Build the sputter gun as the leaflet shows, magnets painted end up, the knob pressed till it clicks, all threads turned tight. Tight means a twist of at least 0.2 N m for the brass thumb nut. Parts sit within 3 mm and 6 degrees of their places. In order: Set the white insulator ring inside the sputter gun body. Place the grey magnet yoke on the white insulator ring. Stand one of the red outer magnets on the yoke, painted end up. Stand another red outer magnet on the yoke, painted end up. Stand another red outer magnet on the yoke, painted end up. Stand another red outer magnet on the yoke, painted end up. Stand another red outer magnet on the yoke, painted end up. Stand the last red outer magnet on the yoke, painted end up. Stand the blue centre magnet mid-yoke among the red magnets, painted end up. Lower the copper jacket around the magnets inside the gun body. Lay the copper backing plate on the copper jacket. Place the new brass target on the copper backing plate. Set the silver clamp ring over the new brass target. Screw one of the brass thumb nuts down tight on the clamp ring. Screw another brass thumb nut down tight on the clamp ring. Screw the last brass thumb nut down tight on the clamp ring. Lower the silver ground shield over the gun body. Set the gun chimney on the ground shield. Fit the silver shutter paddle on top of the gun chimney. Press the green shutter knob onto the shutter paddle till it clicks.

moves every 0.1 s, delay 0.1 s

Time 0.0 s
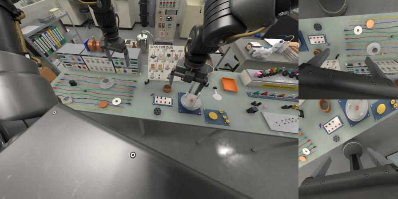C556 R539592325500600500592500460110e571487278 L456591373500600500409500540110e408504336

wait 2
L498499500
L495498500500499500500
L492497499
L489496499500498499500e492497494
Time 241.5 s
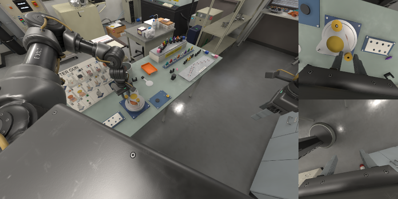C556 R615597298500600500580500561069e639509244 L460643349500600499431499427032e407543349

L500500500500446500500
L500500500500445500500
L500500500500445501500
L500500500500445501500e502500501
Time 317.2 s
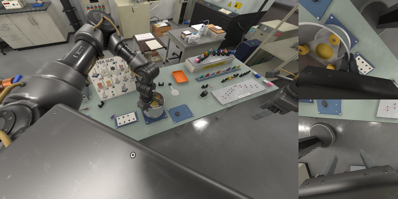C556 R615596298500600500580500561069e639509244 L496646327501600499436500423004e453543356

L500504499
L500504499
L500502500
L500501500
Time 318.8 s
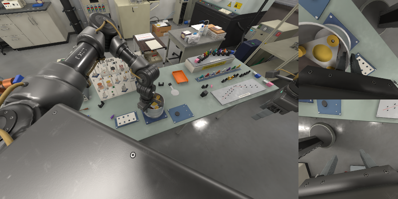C556 R615596298500600500580500561069e639509244 L496649327500600500436500423014e454546356

L500490500
L500480500
L500471500
L500466500
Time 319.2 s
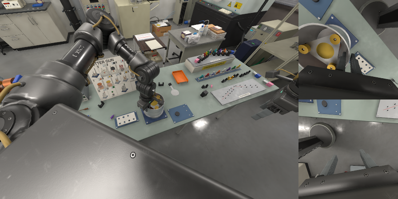C556 R615596298500600500580500561069e639509244 L496645327500600500436500423014e453542355

L500462500
L500463499e493467494
L499469500e494471493
L500477500
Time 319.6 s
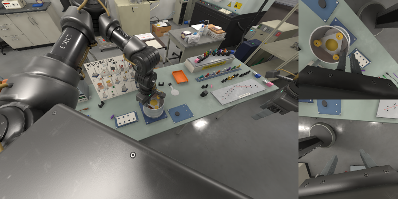C556 R615596298500600500580500561069e639509244 L496628327501600500436501423014e451529354

L500488500
L500496500
hold
hold
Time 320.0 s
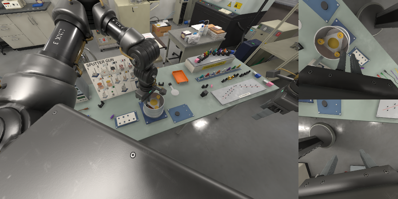C556 R615596298500600500580500561069e639508244 L496623327500600500436500423014e449524352

hold
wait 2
L499501500
hold
hold
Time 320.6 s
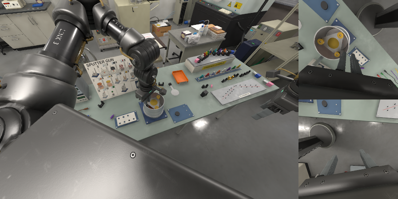C556 R615596298500600500580500561069e639508244 L496623327500600500436500423014e449524352

hold
B500500503
B499500511
L500500500 B497500524
R498499501 B496500537
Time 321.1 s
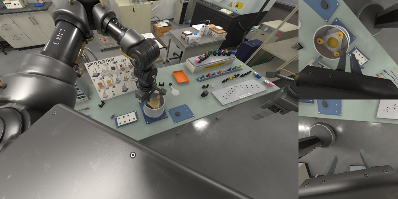C556 R615596298500600500580500561069e639509244 L496623327500600500436500423014e449524352

R497499501 L497500500 B495500549
B495500558
B494500566
R499500501 B493500572
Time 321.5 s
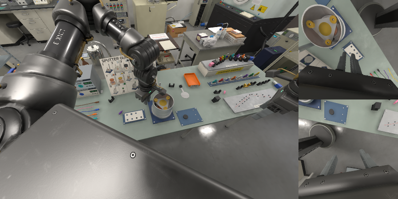C556 R614596298500600500580500561069e639509244 L496623327500600500436500423014e449524352

B492499576
B492499578
B492499577
B493500574
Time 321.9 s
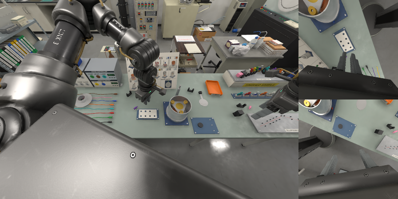C556 R614596298500600500580500561069e638509248 L496624327500600500436500423014e445524350

B493500569
B494500563
B494500554
B495500544
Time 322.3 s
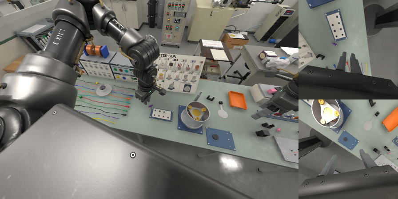C556 R614596298500600500580500561069e639508245 L496624327500600500436500423014e449524352

R501499499 B496500532
R501499498 B498500520
hold
R502501499 L503500500
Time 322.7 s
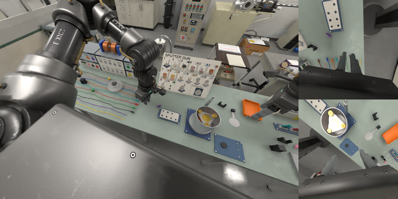C556 R615596298500600500580500561069e639508245 L496623327501600500436500423014e450524352

hold
hold
hold
hold
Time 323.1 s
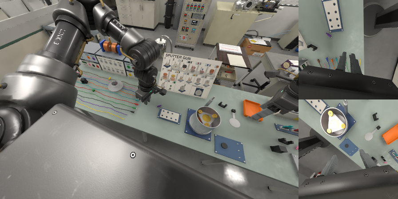C556 R614596298500600500580500561069e639509244 L496624327500600500436500423014e449524352

hold
hold
L500500501500499500540
L495503506500496500540
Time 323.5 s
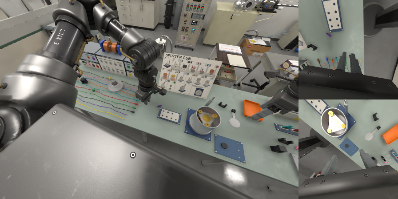C556 R615596298500600500580500561069e639509244 L496624327500600500436500423014e450524352

L488506512500493500540
L479509521500488500540
L472512528500483500540
L468515533500480500540
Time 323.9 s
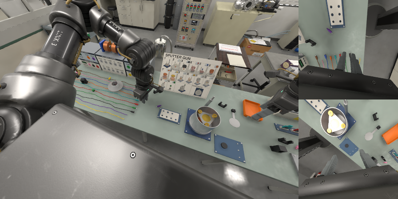C556 R614596298500600500580500561069e639509245 L493625331500600500442500418015e442526353

L466516536500478500540
L465516536500477500527e458513497
L465516536501477500500e463511495
L466516536501478500500e466513494
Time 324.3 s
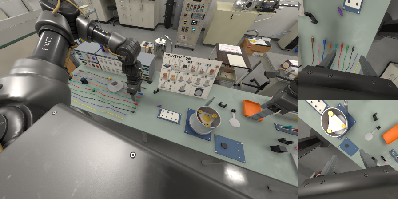C556 R615596298500600500580500561069e639509244 L477632346500600499473499404078e425533353

L465517537501478500500e466522494
L465516537500477500500e467522493
L464516537500477500500
L465517537500477500500
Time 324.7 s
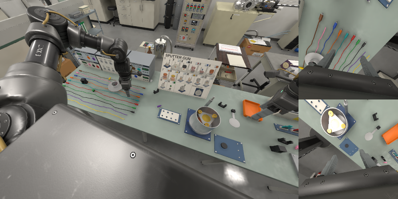C556 R615596298500600500580500561069e639509244 L464639360500600500502500400078e410541350

L466516536501478501500
L466516536501478501500
L466516537501478500500
L465516537501477500500
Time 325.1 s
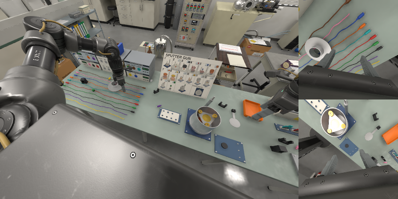C556 R615596298500600500580500561069e639508244 L449645375500600500534500406078e404546348

L465516537500477500500
L465516537500478500500
L466516536501478500500
L471514531501479501500
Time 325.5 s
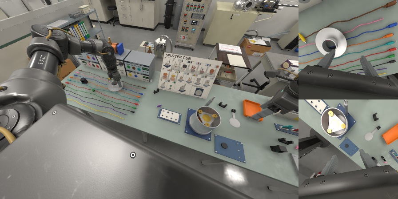C556 R615596298500600500580500561069e639508244 L432653393500600499567499425078e404552348

L477513525501482501500
L485514517501489500500
L492514509
L498508504
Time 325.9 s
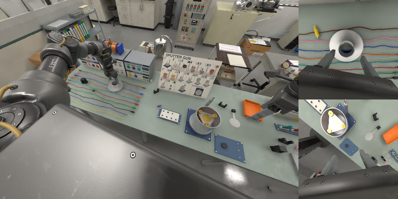C556 R615596298500600500580500561069e639508244 L422659403500600500583500444078e410559350

hold
L500500500
hold
hold
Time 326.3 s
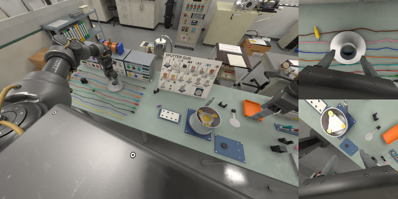C556 R615596298500600500580500561069e639508244 L421662404500600500583500444078e411561350

hold
hold
L500506499
L499512499
L499517499499500501500
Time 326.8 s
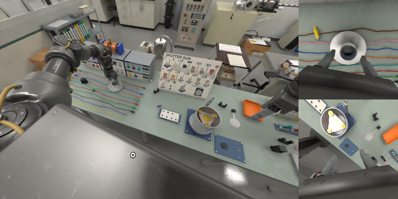C556 R615596298500600500580500561069e639508244 L421663404500600500583500444078e411562351

L500518500
L501517500500500500500
L500514500
L499508499
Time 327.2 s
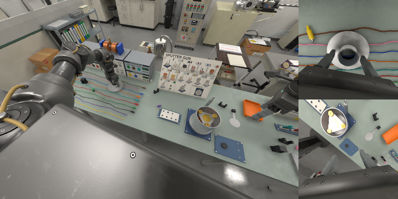C556 R614596298500600500580500561069e639508244 L421670404500600500583500444078e415567351

hold
hold
hold
L500499501500500500472
hold
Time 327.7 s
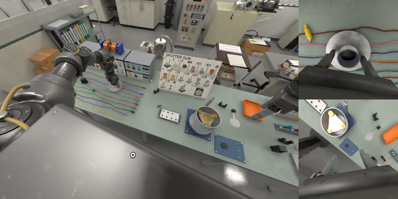C556 R615596298500600500580500561069e639508244 L421672404500600500583500444078e415569351

hold
hold
hold
hold
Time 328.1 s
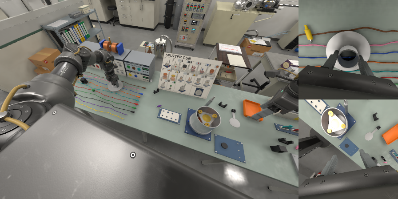C556 R615596298500600500580500561069e639508244 L421672404500600500583500444059e416569351

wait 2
L501491499
L501480499
L501470499
L503464497e487471499
